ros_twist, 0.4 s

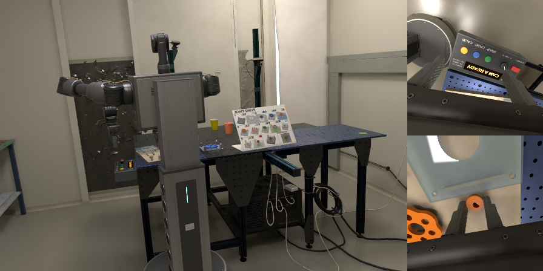R 639 -59 32, 0 0 -100, 100 4 0, 29. L 413 265 148, 0 0 -100, 100 0 0, 102. Base. Camera -1632 426 574, 92 -34 -20, -36 -93 -7

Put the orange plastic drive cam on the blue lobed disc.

right_twist: {linear: {x: -0.005, y: -0.005, z: 0.089}, angular: {x: 0.00, y: 0.00, z: -0.02}}
right_gripper: {position: 0.018}
left_twist: {linear: {x: 0.000, y: 0.000, z: 0.000}, angular: {x: 0.00, y: 0.00, z: 0.00}}
left_gripper: {position: 0.102}
cmd_vel: {linear: {x: 0.000, y: 0.000}, angular: {z: 0.000}}
